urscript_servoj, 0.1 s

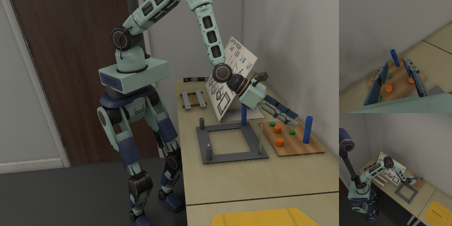R joints -23 53 -18 105 149 40 30, 713 174 99, 75 37 -54, 44 -90 -1, 50. Torso joints 383. Base. Camera 1054 -613 566, -70 55 -46, 66 75 -11
servoj([-0.3964, 0.9243, -0.3110, 1.8251, 2.5962, 0.7016, 0.5215])
rq_move(162)
set_torso([0.383])
set_base([0.000, 0.000, 0.0000])

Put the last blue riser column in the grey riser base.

servoj([-0.3943, 0.9451, -0.3060, 1.7905, 2.5950, 0.6879, 0.5285])
